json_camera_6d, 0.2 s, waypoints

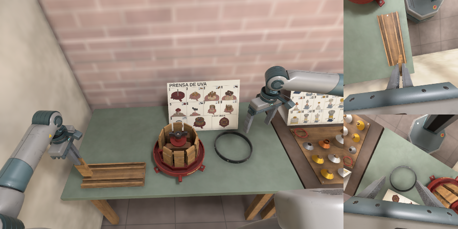R 388 51 872, 5 70 71, -93 30 -23, 108. L -410 202 834, 4 70 72, -2 72 -70, 9. Base. Camera 925, -5 -70 -71
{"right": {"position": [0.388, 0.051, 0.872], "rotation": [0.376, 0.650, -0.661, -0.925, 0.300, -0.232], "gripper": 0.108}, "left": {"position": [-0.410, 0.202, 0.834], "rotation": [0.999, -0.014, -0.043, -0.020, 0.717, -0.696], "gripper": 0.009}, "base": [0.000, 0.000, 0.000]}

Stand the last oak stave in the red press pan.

{"right": {"position": [0.389, 0.051, 0.872], "rotation": [0.376, 0.650, -0.660, -0.925, 0.299, -0.233], "gripper": 0.108}, "left": {"position": [-0.352, 0.144, 0.799], "rotation": [0.977, 0.121, -0.175, -0.209, 0.707, -0.676], "gripper": 0.000}, "base": [0.000, 0.000, 0.000]}
